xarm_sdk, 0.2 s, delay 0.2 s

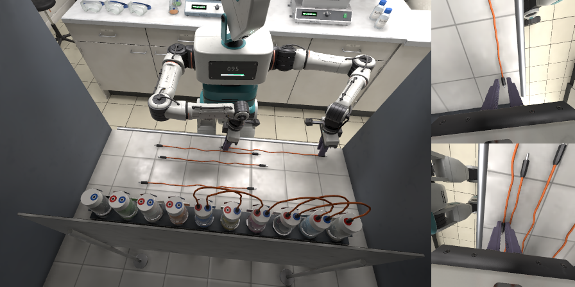R 356 -20 18, -1 -18 -98, 100 -6 0, 11. L 391 412 48, 1 18 -98, -100 9 1, 21. Base. Camera 930 -69 907, -55 0 -83, -1 100 1
right.set_servo_cartesian([356.3, -19.8, 18.3, -180.0, 10.2, 86.6])
right.set_gripper_position(75)
left.set_servo_cartesian([390.5, 412.3, 48.0, 179.6, 10.1, -95.3])
left.set_gripper_position(142)
base.move(0.0, 0.0, 0.0)

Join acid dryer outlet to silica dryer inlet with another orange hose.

right.set_servo_cartesian([356.4, -19.5, 18.3, -180.0, 10.2, 86.6])
right.set_gripper_position(2)
left.set_servo_cartesian([391.0, 424.2, 17.1, 179.6, 10.2, -95.3])
